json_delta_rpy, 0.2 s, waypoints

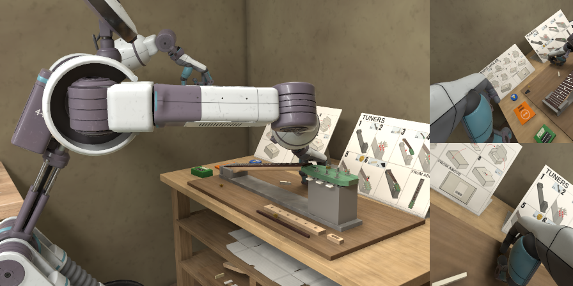R 869 91 22, 7 0 -100, 99 13 7, 0, tips 24 43 134, 27 70 136, 9 54 85. L 561 517 352, 1 0 -100, -100 0 -1, 42, tips 22 -16 147, 21 -101 148, 9 -55 93. Base. Camera -19 -1274 566, 33 92 -23, 94 -35 -4

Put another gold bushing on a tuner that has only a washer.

{"right": {"position": {"x": 0.0, "y": 0.0, "z": 6.5}, "thumb": {"thumb_x": 0.9, "thumb_y": 4.9, "thumb_z": -1.9}, "index": {"index_x": 0.8, "index_y": -4.9, "index_z": -2.1}, "middle": {"middle_x": 0.0, "middle_y": 0.0, "middle_z": -3.2}}, "left": {"position": {"x": 0.2, "y": 0.0, "z": -0.1}, "thumb": {"thumb_x": -0.9, "thumb_y": -0.8, "thumb_z": -0.2}, "index": {"index_x": -0.1, "index_y": 0.1, "index_z": 0.0}, "middle": {"middle_x": 0.0, "middle_y": 0.0, "middle_z": -0.5}}}
